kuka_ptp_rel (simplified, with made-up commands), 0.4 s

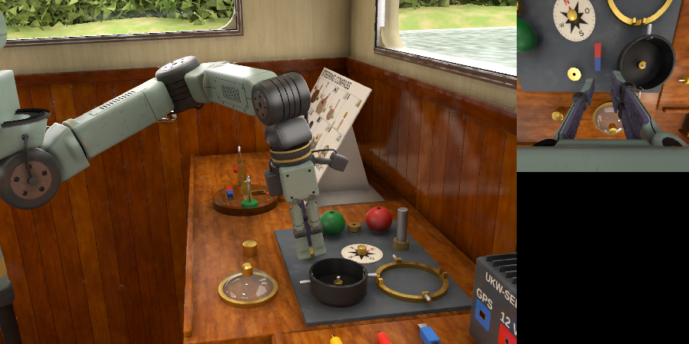R joints -27 109 84 104 79 88 -71, 691 -224 889, 16 -2 -99, -13 -99 0, 28. Torso joints 578. Base. Camera 437 -937 1266, 22 92 -32, 97 -25 -4

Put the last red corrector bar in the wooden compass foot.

PTP_REL {A1 0.22, A2 -0.14, A3 0.26, A4 -0.74, A5 0.18, A6 -0.04, A7 0.56}
